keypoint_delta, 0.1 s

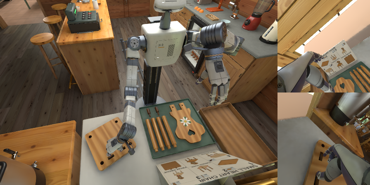R -150 862 250, 0 100 0, -92 0 -39, 36, tips 14 11 124, 15 82 125, 6 43 73, -10 41 64, -21 39 58. L 276 415 360, 0 100 0, -23 0 97, 96, tips 15 12 123, 21 -106 124, 4 -106 125, -13 -107 122, -28 -104 102. Base. Camera 916, 0 76 65, 100 1 0

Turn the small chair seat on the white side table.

R500480500516500506484500494t502488501i500511500m500500500r500500502l500500502 L500500500 B500500500
